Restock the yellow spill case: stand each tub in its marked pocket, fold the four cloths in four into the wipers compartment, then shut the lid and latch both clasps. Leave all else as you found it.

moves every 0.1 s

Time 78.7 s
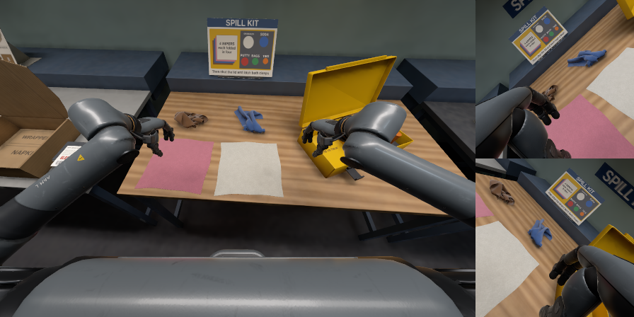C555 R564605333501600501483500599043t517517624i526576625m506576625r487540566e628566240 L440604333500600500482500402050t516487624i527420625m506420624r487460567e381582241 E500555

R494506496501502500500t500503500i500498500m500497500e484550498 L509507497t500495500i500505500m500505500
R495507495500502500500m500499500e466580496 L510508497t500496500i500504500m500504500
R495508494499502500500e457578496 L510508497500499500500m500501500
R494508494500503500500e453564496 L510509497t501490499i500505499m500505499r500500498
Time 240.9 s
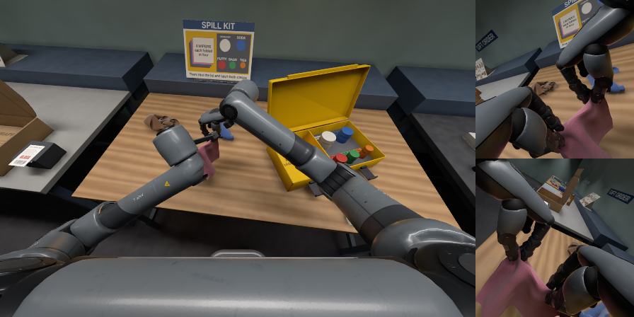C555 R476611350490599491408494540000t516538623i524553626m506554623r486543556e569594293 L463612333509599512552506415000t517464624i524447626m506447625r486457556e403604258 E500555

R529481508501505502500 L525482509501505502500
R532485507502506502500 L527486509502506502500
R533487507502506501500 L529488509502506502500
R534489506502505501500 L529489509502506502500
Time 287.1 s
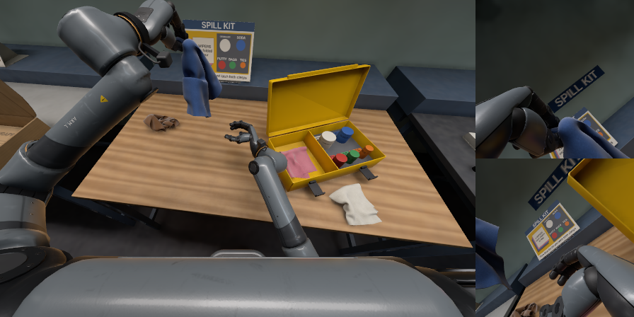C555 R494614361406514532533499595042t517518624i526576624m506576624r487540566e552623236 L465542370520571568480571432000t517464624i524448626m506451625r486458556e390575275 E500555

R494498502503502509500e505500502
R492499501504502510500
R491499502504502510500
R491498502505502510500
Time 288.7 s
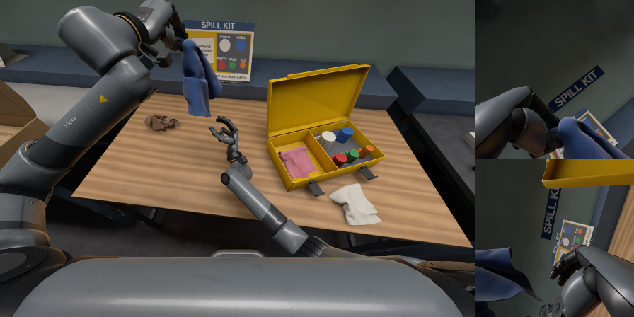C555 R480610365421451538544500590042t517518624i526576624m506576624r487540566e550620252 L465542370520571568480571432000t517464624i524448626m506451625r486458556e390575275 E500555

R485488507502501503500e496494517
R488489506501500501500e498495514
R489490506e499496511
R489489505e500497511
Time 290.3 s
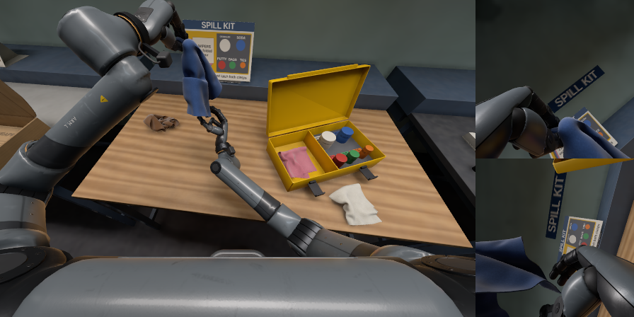C555 R470601370424447538544500590041t517518624i526575624m506576624r487540566e549617262 L465542370520571568480571432000t517464624i524448626m506451625r486458556e390575275 E500555

R505502497
R504502497t500505500i500496500m500495500
Rt500504500i500496500m500495500
R501500499t500504500i500496500m500495500
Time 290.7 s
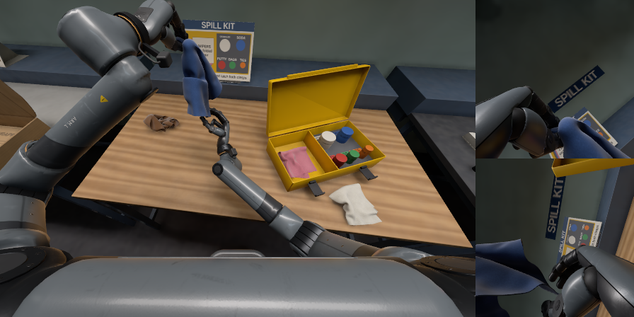C555 R471601369424447538545500590028t517525624i526570624m506569625r487540566e550618261 L465542370520571568480571432000t517464624i524448626m506451625r486458556e390575275 E500555

R500499499t500504500i500496500m500495500
Rt500504500i500496500m500495500
Rt500504500i500496500m500495500
Rt500504500i500496500m500495500
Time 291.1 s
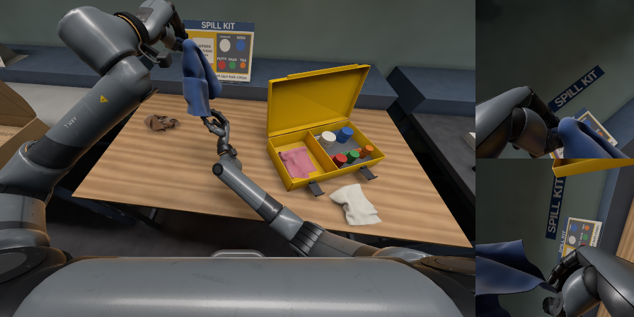C555 R471601369424447538545500590018t517530624i525565624m506563625r487540566e550618261 L465542370520571568480571432000t517464624i524448626m506451625r486458556e390575275 E500555

Rt500505500i500496500m500495500
Rt500505500i500496500m500495500
Rt500505500i500496500m500495500
Rt500505500i500496500m500495500
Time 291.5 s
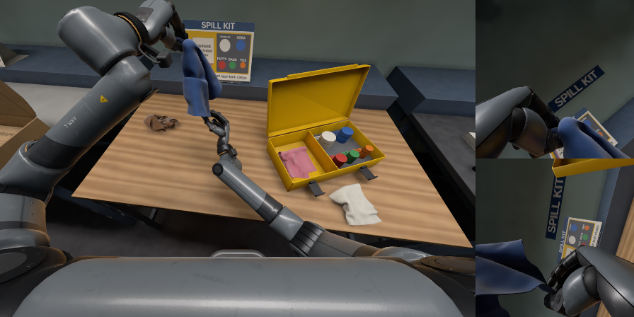C555 R471601369424447538545500590006t517535624i525560624m506556625r487540566e550618261 L465542370520571568480571432000t517464624i524448626m506451625r486458556e390575275 E500555

Rt500505500i500496500m500495500
Rt500505500i500496500m500495500
Rt500505500i500496500m500494500
Rt500506499i500495500
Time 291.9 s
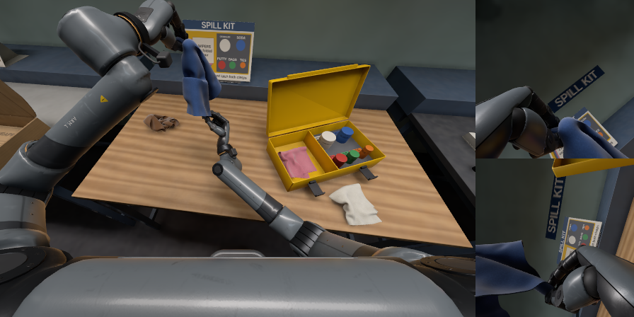C555 R471601369424447538545500590000t517539625i524556625m506552626r487540566e550618261 L465542370520571568480571432000t517464624i524448626m506451625r486458556e390575275 E500555

Rt500504499i499494500
Rt500504499i499493499m500496498
Rt500506499m500496498
Rt501513497i500495498m500493497r500500499
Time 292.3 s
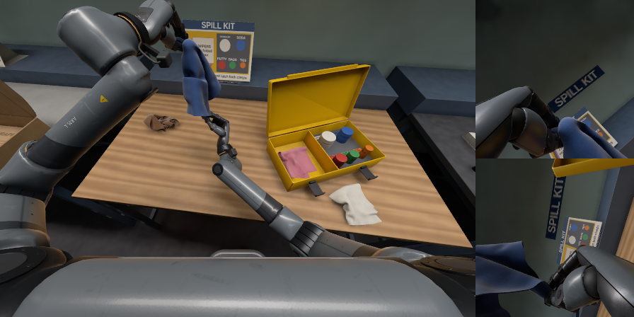C555 R471601369424447538545500590000t517537625i524553626m506551626r487540566e550618261 L465542370520571568480571432000t517464624i524448626m506451625r486458556e390575275 E500555

Rt502519494i499492497m500490495r500500497
Rt502523492i499489496m500488494
Rr500500497
Rt502522492r500500497
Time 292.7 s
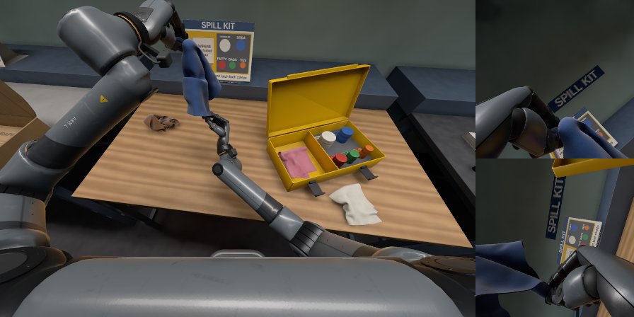C555 R471601369424447538545500590000t517539625i524553626m506550626r487540563e550618261 L465542370520571568480571432000t517464624i524448626m506451625r486458556e390575275 E500555

Rr500500497
Rr500500497
Rr500500497
hold
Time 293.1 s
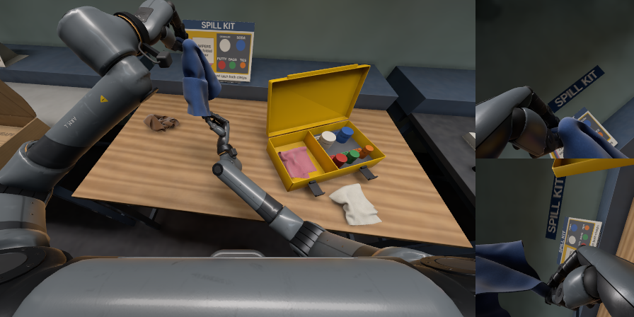C555 R471601369424447538545500590000t517539625i524553626m506550626r487540559e550618261 L465542370520571568480571432000t517464624i524448626m506451625r486458556e390575275 E500555

Rr500501498
hold
Rr500501499
Rr500501499
Rt502523491m500489493r500501499
R502498500501500498500r500501499 L499500500
R503497500501499496500i499488495 L498501500
R504496501502498494500 L497502500
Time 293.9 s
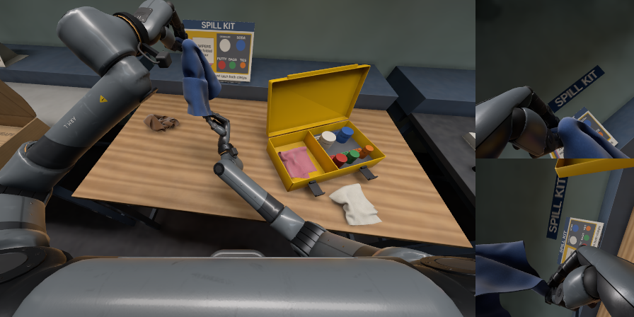C555 R472601369423448537544498590000t517539625i524553626m506551626r486542556e551618260 L465542370520571568480571432000t517464624i524448626m506451625r486458556e390575275 E500555

R505494501503498492500m500488494 L496502500
R506492501504497489500 L495502500500501500500
R506491500505497488500 L495503500
R506490500505497487500 L494503500
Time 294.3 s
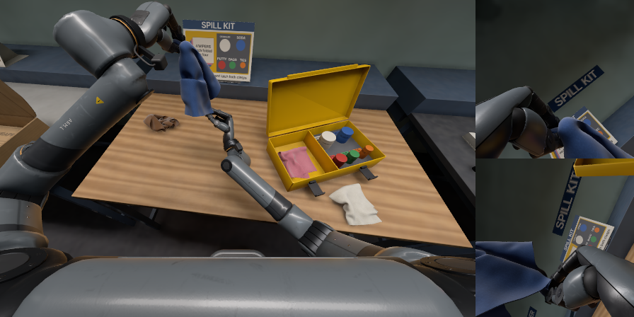C555 R474598369415458532540488591000t517539625i524554626m506551626r486543556e557618261 L463543370521571567479571432000t517464624i524448626m506451625r486458556e389575273 E500555

R507490501505497487500 L493504501
R507490501505498487500 L492505501500501501500
R505490500505498487500 L491505501
R505490500504498488500 L490505500500501500500
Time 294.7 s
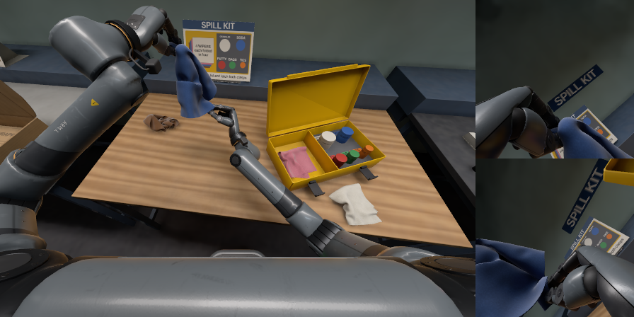C555 R476594369407475526532473591000t517539625i524554626m506550626r486543556e563617262 L459545370521571567478571433000t517464624i524448626m506451625r486458556e387576269 E500555

R505489500504498487500 L490506500
R506490500504499487500 L489506500500501500500
R505490500505500487500 L488506501
R504489500505500487500 L488507501500501500500
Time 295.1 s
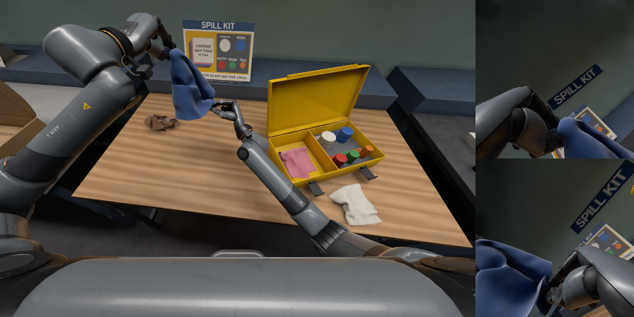C555 R478590369403492523524461589000t517540625i524553626m506550626r486543556e565617261 L455548371522571567477571433000t517464624i524448626m506451625r486458556e385576265 E500555

R504488500504500487500 L487507501500501500500
R504489500504500487500 L488508501500501500500
R504489500504501487500 L488508501500501500500
R504489500504501487500 L489508500500502500500
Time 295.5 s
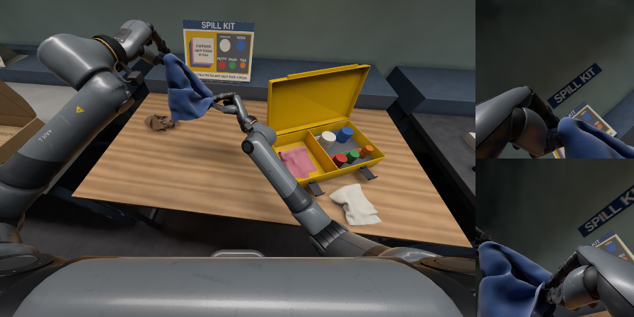C555 R480586369403510524516452586000t517540625i524553626m506550626r486543556e564617261 L449551371523571567476571433000t517464624i524448626m506451625r486458556e383577260 E500555

R503489500504501487500 L489509500
R503488500504502487500 L490510500500501500500
R503488500504503487500 L491511500500501500500
R503488499504503487500e504496508 L492511500501502500500
